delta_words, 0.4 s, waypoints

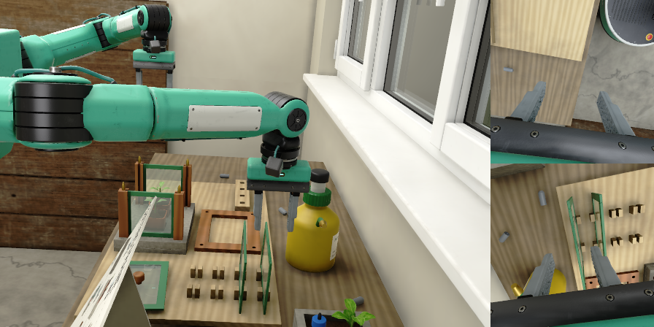R 78 401 836, 0 100 0, -100 1 -1, 50. L -243 285 1400, 0 100 0, -100 0 -1, 70. Base. Camera 567, 2 32 95, 100 -6 0

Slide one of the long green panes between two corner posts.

R left 3 down 8 away 7 tipaway 0 close 24 L right 0 B500500500
